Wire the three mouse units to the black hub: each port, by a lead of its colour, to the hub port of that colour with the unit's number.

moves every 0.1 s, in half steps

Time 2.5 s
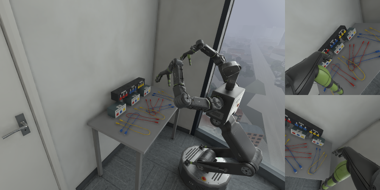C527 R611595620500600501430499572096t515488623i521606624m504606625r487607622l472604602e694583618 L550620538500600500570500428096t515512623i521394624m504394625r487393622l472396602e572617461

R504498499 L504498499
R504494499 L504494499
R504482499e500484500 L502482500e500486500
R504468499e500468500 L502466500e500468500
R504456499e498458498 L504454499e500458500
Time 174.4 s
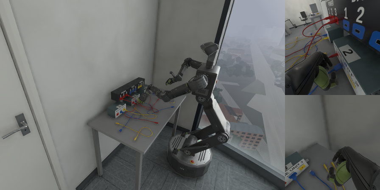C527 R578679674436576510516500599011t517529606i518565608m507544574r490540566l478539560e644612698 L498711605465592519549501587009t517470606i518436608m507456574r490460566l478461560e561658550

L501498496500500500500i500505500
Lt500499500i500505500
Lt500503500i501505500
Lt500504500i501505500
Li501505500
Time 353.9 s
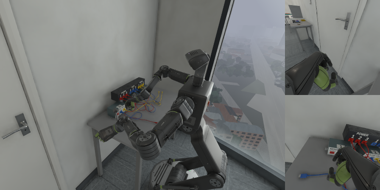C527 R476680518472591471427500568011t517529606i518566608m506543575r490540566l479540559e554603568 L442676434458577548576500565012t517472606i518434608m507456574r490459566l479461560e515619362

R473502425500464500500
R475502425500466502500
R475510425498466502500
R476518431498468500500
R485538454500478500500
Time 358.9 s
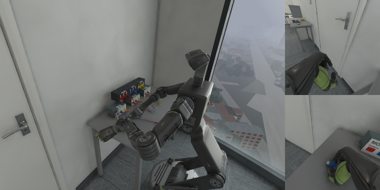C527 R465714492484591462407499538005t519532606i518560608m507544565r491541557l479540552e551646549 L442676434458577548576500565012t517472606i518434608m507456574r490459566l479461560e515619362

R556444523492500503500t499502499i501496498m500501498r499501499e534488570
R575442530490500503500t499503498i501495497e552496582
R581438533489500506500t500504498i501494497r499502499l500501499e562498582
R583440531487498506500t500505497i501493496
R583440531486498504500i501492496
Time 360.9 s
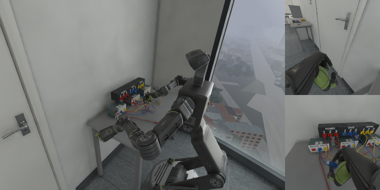C527 R512673542451582470447499585005t518532606i518560608m507545563r490543556l478542551e598634594 L442676434458577548576500565012t517472606i518434608m507456574r490459566l479461560e515619362

R495498551503536494500
R495498551503536494500
R493498551501536496500
R493498551501536494500
R493498551501536494500
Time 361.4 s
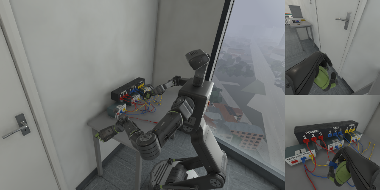C527 R509673557449585489478500598005t518532607i518560608m507545564r490543557l478542552e592634592 L442676434458577548576500565012t517472606i518434608m507456574r490459566l479461560e515619362

R493498551501536494500e471490492
R493498551501536494500e469476496
R493498551501536494500e469466498
R493498551499536494500e469470494
R491496552499536494500e471472494
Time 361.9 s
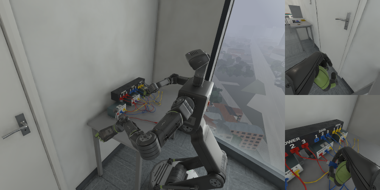C527 R506673571453588506512500599005t518532607i518560608m507545564r490543557l478542552e584628591 L442675434458577548576500565012t517472606i518434608m507456574r490459566l479461560e515619362

R491498554499536494500e471476492
R491498554499536494500e468472490
R484502557497534494500e464468487
R476506560497532494500l501499500e457466482
R467512553499522496500e459474479
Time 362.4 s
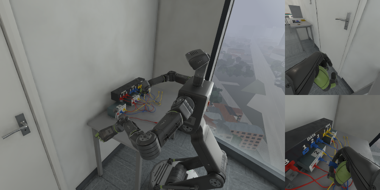C527 R501674587463591518544500590005t518532607i518560608m507545564r490543557l478542552e575620587 L442676434458577548576500565012t517472606i518434608m507456574r490459566l479461560e515619362

R460518544500512500500t500503498i501494497e465494479
R459520538t500504498m500500499r500500499
R462520532t500505497i501493496l500501499
R478512517t500506497i502492496
R495502505t500507496i502491495r500501499
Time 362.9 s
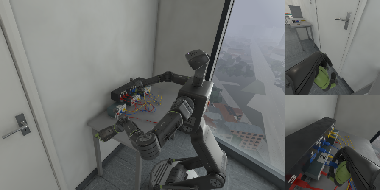C527 R490679596464591520549500587005t519532606i518560608m507545563r490542556l478542551e568621582 L442676434458577548576500565012t517472606i518434608m507456574r490459566l479461560e515619362

Rt500505497i501492496
Rt500503498i501495497
Rt500502499i501496498
Rm500500501r500500501l500499501
R493502507
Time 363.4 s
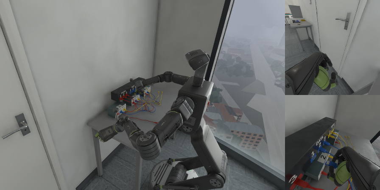C527 R490679596464591520549500587005t519532606i519560608m507545563r490543556l478542551e568621582 L442676434458577548576500565012t517472606i518434608m507456574r490459566l479461560e515619362

R478510517r500499501
R474514520
R482510515
R491504509l501500500
hold
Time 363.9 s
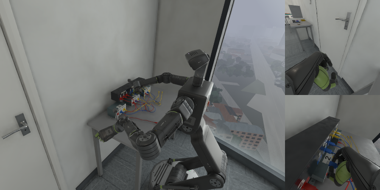C527 R484682599464591520549500587005t519532606i519560608m507545564r490542557l478541552e563622578 L442676434458577548576500565012t517472606i518434608m507456574r490459566l479461560e515619362

hold
R504498499
hold
hold
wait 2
R499498504500502500500
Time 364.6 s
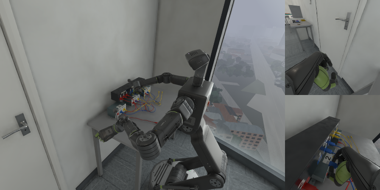C527 R485682599464591520549500587005t519532606i519560608m507545564r490542557l478541552e563622578 L442676434458577548576500565012t517472606i518434608m507456574r490459566l479461560e515619362

R493498507
R485498508500502500500
R479498511500502500500
R482498513
R487496510
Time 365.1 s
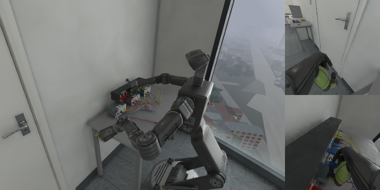C527 R480682602465591521550500586005t519532606i519560608m507545564r490542557l478541552e559623573 L442676434458577548576500565012t517472606i518434608m507456574r490459566l479461560e515619362

R491496507
R495498509
R497498506
Rt500503498i500495497
Ri501494497r500501499
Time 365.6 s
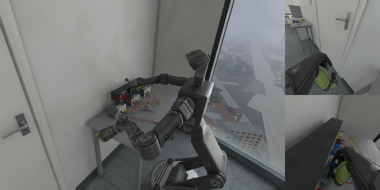C527 R478681603465591521550500586005t518532606i518560608m507545564r490542557l478541552e557623571 L442676434458577548576500565012t517472606i518434608m507456574r490459566l479461560e515619362

Rt501504498i501493497m500500499
Rt501505497i501492496l500501499
R501498504t501506497i501491495
Ri502491495
hold
R506498501
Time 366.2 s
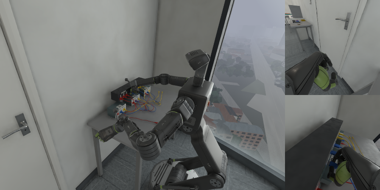C527 R478681603464591521550500586005t518532606i518560608m507545563r490543556l478542551e557623571 L442676434458577548576500565012t517472606i518434608m507456574r490459566l479461560e515619362

R512498496
R517500494500502500500
R517498494t500504498i501494497
R512498496t500502499i500496498
R506496497l500500501
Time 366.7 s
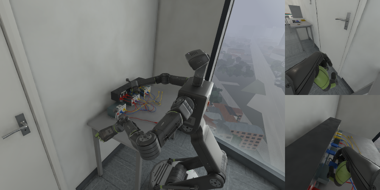C527 R481682602465591522551500586005t519532607i518560608m507545563r490543556l478542551e559623574 L442675434458577548576500565012t517472606i518434608m507456574r490459566l479461560e515619362

Rm500500501r500500501
Rl501499501
hold
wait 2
R498498502500492500500
R495496505500484500500
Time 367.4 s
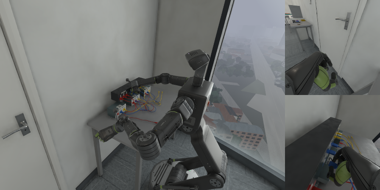C527 R480682601464591521549500587005t519532607i518560608m507545564r490543557l479541552e560623574 L442676434458577548576500565012t517472606i518434608m507456574r490459566l479461560e515619362

R493496507500486500500
R493498507498490500500
R493498505
R497498505
Ri501495498
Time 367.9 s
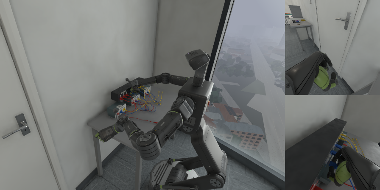C527 R478681603463591517542500591005t519532606i518560608m507545564r490543557l479541552e560622575 L442676434458577548576500565012t517472606i518434608m507456574r490459566l479461560e515619362

Rt500503498i501494497
Rt500504498r499500499
Rt500505497i501493496m500500499l500501499
R500498502t501506497i502491496
R503496504t501507497r500500499
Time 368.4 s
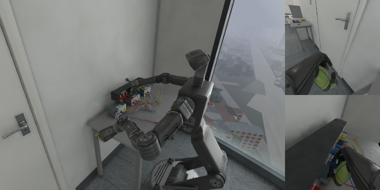C527 R478681603463591517542500591005t519532606i518560608m507545563r490543556l478542551e560622575 L442676434458577548576500565012t517472606i518434608m507456574r490459566l479461560e515619362

hold
R503496504i501491495
hold
hold
R503498504
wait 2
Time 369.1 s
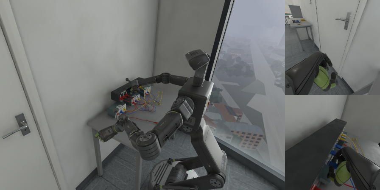C527 R478681603463591517542500591005t519532607i518560608m507545563r490543556l478542551e560622575 L442676434458577548576500565012t517472606i518434608m507456574r490459566l479461560e515619362

hold
R500500502
hold
R498502502
R496502503
hold
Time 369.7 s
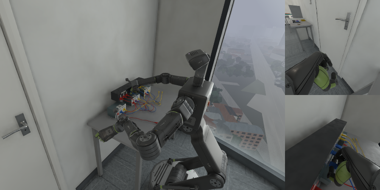C527 R478681603463591517542500591005t519532607i518560608m507545563r490543556l478542551e560622574 L442676434458577548576500565012t517472606i518434608m507456574r490459566l479461560e515619362

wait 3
Rt501510495i502489494
Rt502518490i504482489m500500501r500500501l500499501
R498500502500502502500t502523485i505478484
R496498503500504502500t503524485
R492498503500504500500t503525484i506476483m500500499r500500499
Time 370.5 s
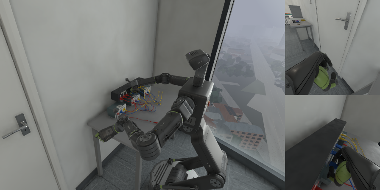C527 R478681603463591518543500590005t518532607i518560608m507545564r490543557l478541552e559623574 L442675434458577548576500565012t517472606i518434608m507456574r490459566l479461560e515619362

R491498505500504500500l501501499
R489496508
R489496508
hold
hold
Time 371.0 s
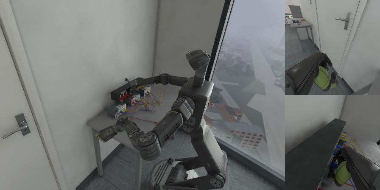C527 R476681603464591519545499589005t517532607i518559608m507545563r490543556l478542551e557623571 L442675434458577548576500565012t517472606i518434608m507456574r490459566l479461560e515619362

hold
hold
hold
R497496505500498502500
R499498504500494502500
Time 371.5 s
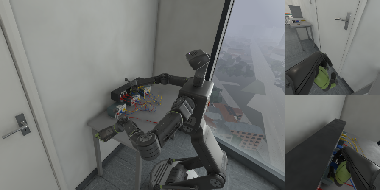C527 R476681604463591519544499590004t517533607i518560608m507545563r490543556l478542551e558623572 L442676434458577548576500565012t517472606i518434608m507456574r490459566l479461560e515619362

R499496506498492500500
R497494508498494500500
R495494509
R493496509
R491498509
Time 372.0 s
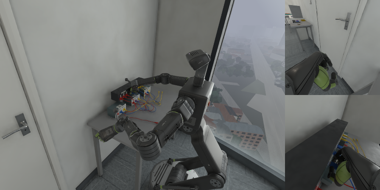C527 R476681604463591517541500591004t517533607i518559608m507545563r490543556l478542551e559623573 L442675433458577548576500565012t517472606i518434608m507456574r490459566l479461560e515619362

R489498512
hold
R488496512
hold
hold
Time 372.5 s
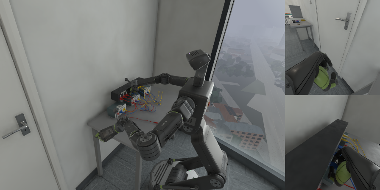C527 R476681604463591517541499591004t517533607i518559608m507545563r490543556l478542551e558623572 L442675434458577548576500565012t517472606i518434608m507456574r490459566l479461560e515619362

hold
hold
R495496509500498502500
hold
R493496509498498502500
R491494509
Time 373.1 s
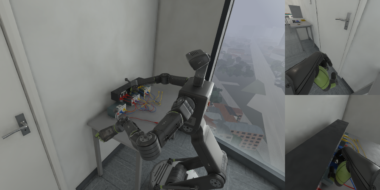C527 R476681604463591517540500592004t517533607i518559608m507545563r490543556l478542551e558623573 L442675434458577548576500565012t517472606i518434608m507456574r490459566l479461560e515619362

R491494511
R489496512
R488496512
R488498514
R488496514
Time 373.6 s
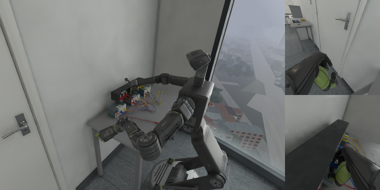C527 R475681604463591517540500592004t516533607i518559608m507545563r490543556l478542551e558623572 L442675433458577548576500565012t517472606i518434608m507456574r490459566l479461560e515619362

R486496514
hold
R488496514500498502500
hold
hold
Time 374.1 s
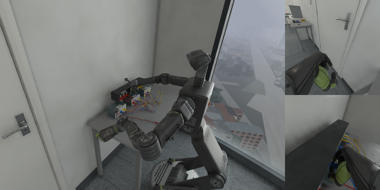C527 R475681604463591517540500592004t516533607i518560608m507545563r490543556l478542551e558623572 L443675433458577548576500565012t517472606i518434608m507456574r490459566l479461560e515619362

R495498507t503520489i504481488
R502500502t501507497i501493497
R502502502t500499500i500501500
R502502502t500496501i500503500
R508502499500504498500t500494501i500505500
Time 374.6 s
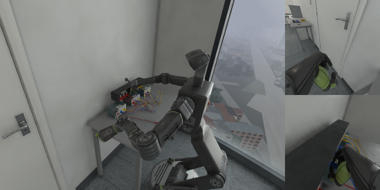C527 R475681604462591517539500592006t516531607i518560608m507545563r490543556l478542551e559622573 L442676434458577548576500565012t517472606i518434608m507456574r490459566l479461560e515619362

R515502494500506498500t500493500i499508500m500499505r500498504l500498504
R525504489498510498500t501496499i499509500m500498507r500499504l500499503
R531504488498512498500t501500499i498508500m500499509r500498507l501498506
R531504490498510500500i498507500m500500506l500499503
R525506494500508500500m500501504r500500504l500500503
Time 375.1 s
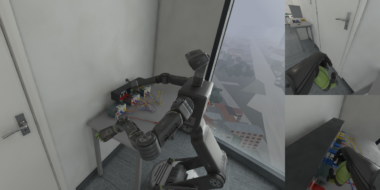C527 R480682601464591519546499589014t517526607i517567607m507543572r490541562l479540556e560622575 L442676434458577548576500565012t517472606i518434608m507456574r490459566l479461560e515619362

R516504500500506500500i499505501m500501502r500500502l500500502
Ri499500501m500500502r500500502
R504498499
Ri500499501r500500502l500500501
Ri500499500
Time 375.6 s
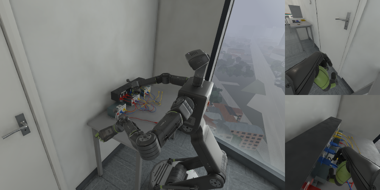C527 R482682601465591520548499587014t517527607i517569608m507543574r490541566l478540559e561623575 L442676434458577548576500565012t517472606i518434608m507456574r490459566l479461560e515619362

Ri500498500
hold
R502498500i500498500l501499501
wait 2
R508496497 L509498505500504500500
R515494492t501503499i501496499m500500499r500500499l500500499 L516500512500510500500
R530488486t500501500i500499500m499500500l500501500 L527504522498518498500
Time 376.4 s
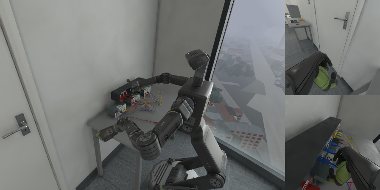C527 R483682600465591520548499588012t517527606i517566608m507543574r490541566l479539560e562622577 L443676435460577550578500562012t517472606i518434608m507456574r490459566l479461560e515619362

R545480478t501503499i501496498m500500499l500500499 L539508531496526499500
R560472463500498502500t500500501i500501500m500500501l500500501 L546510538496534499500
R570470450503494506500 L548510540498536498500
R572480440506484511500t500499500 L550510540498536498500
R569496432508478515500 L548510542496536501500
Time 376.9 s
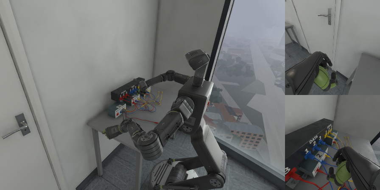C527 R499676589459589520543499590011t517529607i518566608m506543575r490541566l478539560e575619587 L455679446478579557593500536012t517472606i518434608m507456574r490459566l479461560e517618361

R567506430509474519500 L548510544496536501500
R563510431507474521500 L548512544496536499500
R558510435505476520500e534498515 L548512542496538499500
R551508444504478518500e526492513 L548510542498538500500
R537504461502484514500e519500507 L548510544498536500500
